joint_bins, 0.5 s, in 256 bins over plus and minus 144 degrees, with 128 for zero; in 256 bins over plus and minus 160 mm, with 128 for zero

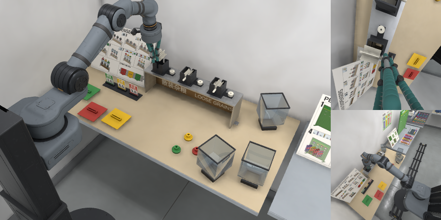R joints -2 3 57 55 -19 71 10, 748 5 261, 14 1 -99, -50 -86 -8, 11. Torso joints 861. Base. Camera -335 -767 1164, 61 40 -69, 54 -84 -1

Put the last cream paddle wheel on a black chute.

128 128 129 130 129 124 128 0 128 128 128 128
